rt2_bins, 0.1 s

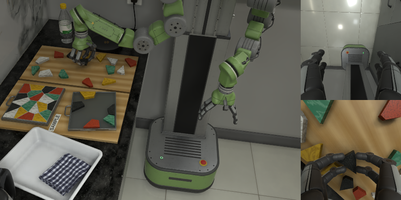R 110 -574 35, 0 0 -100, 86 -51 0, 22, tips 18 -21 130, 18 18 131, -18 19 131, -18 -19 131. L 380 76 26, 0 0 -100, 0 -100 0, 126, tips 18 74 147, 18 -74 147, -18 -74 147, -18 74 147. Base. Camera 1406 -172 978, -75 -3 -66, -10 99 7

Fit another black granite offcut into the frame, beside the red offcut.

0 135 129 132 128 128 135 241 128 128 128 128 128 128 128 128 128 128 128 128 128 128 128 128 128 128 0 128 128 128 128 128 128 128 128 128 128 128 128 128 128 128
